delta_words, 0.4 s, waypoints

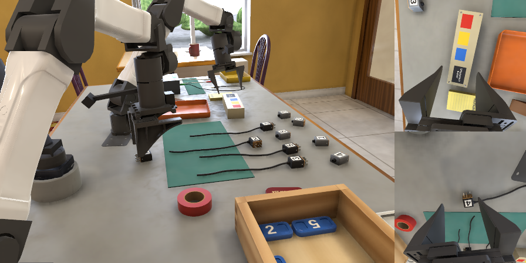R -151 295 647, 1 100 -3, -32 3 95, 75. L 97 280 1048, 16 92 -35, -99 16 -2, 75. Camera 342, -2 38 92, 100 5 0

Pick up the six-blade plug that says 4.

R right 4 down 24 away 18 tipaway 3 close 40 L right 5 down 35 near 2 tipaway 1
